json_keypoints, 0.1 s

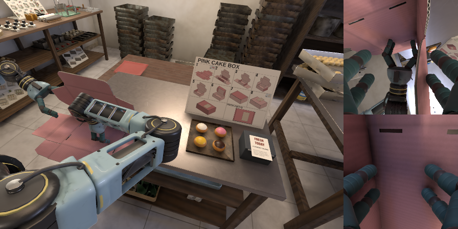R 468 -52 881, 36 0 -93, -93 -1 -36, 60, tips 19 -38 131, 19 38 131, -19 37 131, -19 -38 131. L 473 146 970, 1 -83 -56, 94 -17 28, 74, tips 19 45 131, 19 -45 131, -19 -45 131, -19 44 131. Base. Camera 44 -416 1447, 74 15 -66, 26 -96 8
{"right": {"points": [425.5, -52.4, 993.2, 505.5, -52.0, 895.2, 431.0, -52.8, 866.8], "thumb": [18.6, -37.8, 130.8], "index": [18.6, 38.1, 131.2], "middle": [-18.6, 37.4, 131.3], "ring": [-18.6, -37.9, 131.2]}, "left": {"points": [471.1, 245.3, 1037.0, 517.2, 137.7, 983.1, 428.3, 153.9, 956.9], "thumb": [18.6, 45.1, 131.4], "index": [18.6, -45.1, 130.7], "middle": [-18.6, -45.4, 130.9], "ring": [-18.6, 43.8, 131.4]}, "base": [0.0, 0.0, 0.000]}

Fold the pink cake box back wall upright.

{"right": {"points": [424.4, -53.2, 984.5, 507.9, -52.6, 888.6, 429.7, -53.4, 857.5], "thumb": [18.6, -38.0, 130.9], "index": [18.6, 42.2, 132.3], "middle": [-18.6, 46.4, 130.4], "ring": [-18.6, -38.1, 130.7]}, "left": {"points": [470.5, 245.6, 1035.1, 515.9, 137.7, 981.3, 427.9, 155.2, 953.8], "index": [18.6, -45.1, 130.5], "middle": [-18.6, -45.7, 130.9], "ring": [-18.6, 42.5, 131.5]}, "base": [-0.1, 0.0, 0.000]}
